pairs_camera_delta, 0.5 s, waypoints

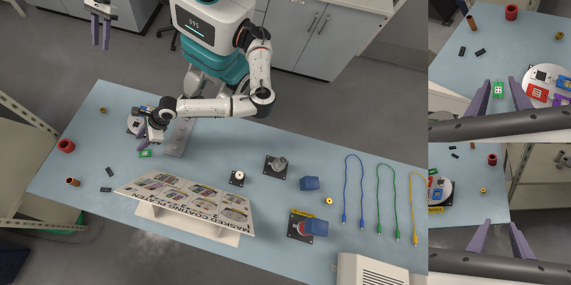R -498 -429 950, -31 79 54, -88 -45 16, 44. L -301 1 877, -59 43 68, -22 -90 38, 44. Base. Camera 910, 4 -40 -92

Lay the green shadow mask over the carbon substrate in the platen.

R: position x=+0 y=+0 z=+0 | L: position x=-1 y=+25 z=+29 rotation rx=-0.9 ry=+3.2 rz=+7.4 | base forward=+0 left=+0 turn_left=+0.0
